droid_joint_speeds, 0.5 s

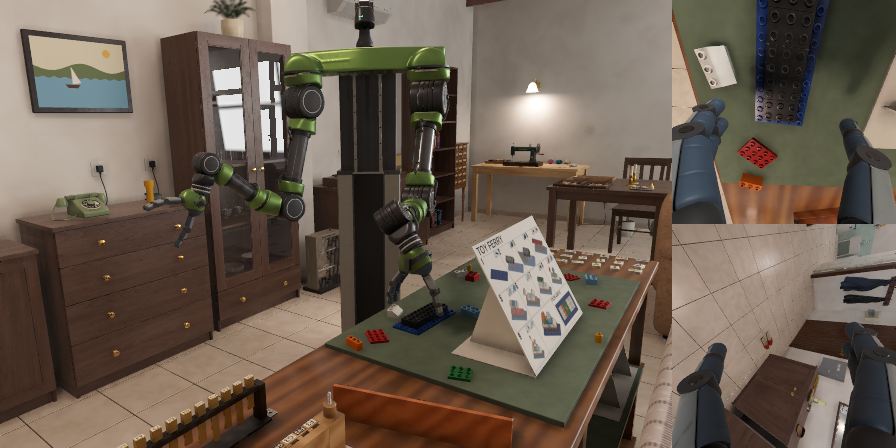R joints 44 7 120 1 -109 1, 467 -593 1055, 61 -60 -52, 36 -38 85, 126, tips 0 -75 146, 12 74 147, -12 74 147. L joints -13 22 77 -37 -85 -112, 621 165 880, -2 0 -100, 55 84 -1, 126, tips 0 73 146, 12 -72 147, -12 -71 147. Torso joints 682. Base. Camera 1843 134 1350, -97 -14 -20, -13 99 -3

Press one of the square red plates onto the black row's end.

[0.00, 0.00, 0.00, 0.00, 0.00, 0.00, 0.00, 0.000, 0.000, 0.000, 0.000, 0.000, 0.000, 0.000, 0.000, 0.000, 0.09, 0.15, 0.40, -0.31, -0.61, -0.20, 0.33, 0.000, -0.034, 0.000, 0.000, 0.034, 0.000, 0.000, 0.036, 0.000, 0.000, 0.000, 0.000, 0.000]
